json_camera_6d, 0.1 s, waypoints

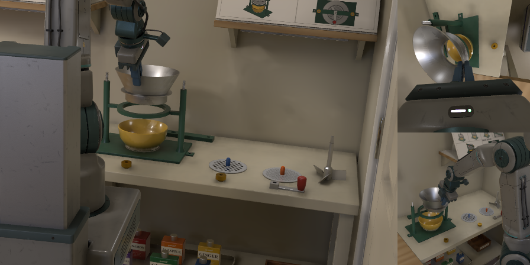R -161 -139 1746, 5 73 68, -24 67 -70, 4. Camera 1468, 6 -95 -31
{"arm": {"position": [-0.161, -0.139, 1.746], "rotation": [0.968, 0.134, -0.210, -0.245, 0.668, -0.703], "gripper": 0.004}}

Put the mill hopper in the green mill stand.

{"arm": {"position": [-0.166, -0.138, 1.773], "rotation": [0.975, 0.115, -0.187, -0.214, 0.704, -0.678], "gripper": 0.000}}
